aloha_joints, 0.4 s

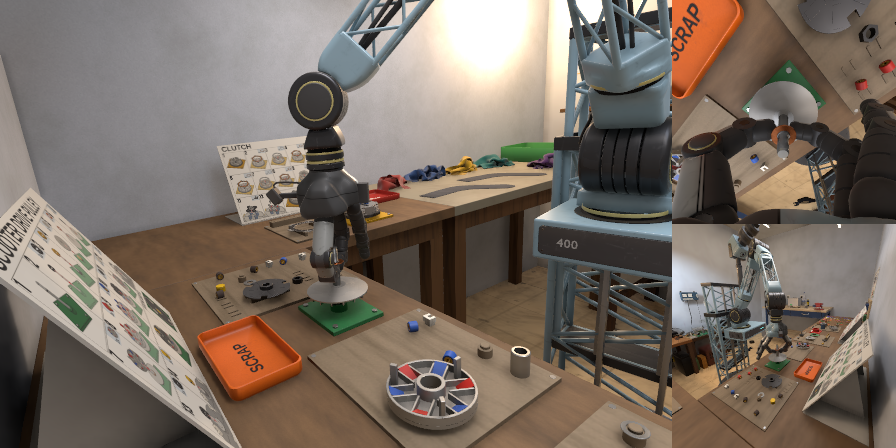R joints 0 25 -38 116 22 45 96, 541 -292 68, 0 0 -100, -83 -55 0, 13, tips 0 -21 157, 30 105 172, 0 15 159, -30 105 171. Torso joints 389. Base. Camera 950 187 321, -64 -73 -26, -73 67 -9
[-0.002, 0.441, -0.663, 2.031, 0.376, 0.792, 1.674, 0.09, 0.000, -0.021, 0.157, 0.030, 0.105, 0.172, 0.000, 0.015, 0.159, -0.030, 0.105, 0.171, 0.389, 0.000, 0.000, 0.000]

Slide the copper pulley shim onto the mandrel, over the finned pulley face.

[0.011, 0.464, -0.648, 2.039, 0.399, 0.764, 1.657, 0.23, 0.000, -0.032, 0.158, 0.030, 0.119, 0.162, 0.000, 0.031, 0.159, -0.030, 0.119, 0.162, 0.389, 0.000, 0.000, 0.000]
